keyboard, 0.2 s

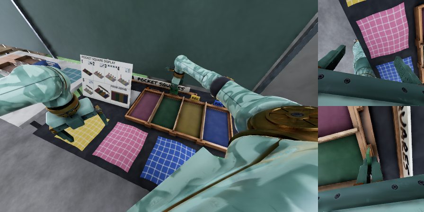R 109 505 615, -12 99 5, 36 0 93, 5. L -261 356 201, 0 100 0, 82 0 58, 110. Base. Head -35 48. Camera 1388, 0 74 67, 100 0 0

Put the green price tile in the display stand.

R> d2 f2 s5 x5
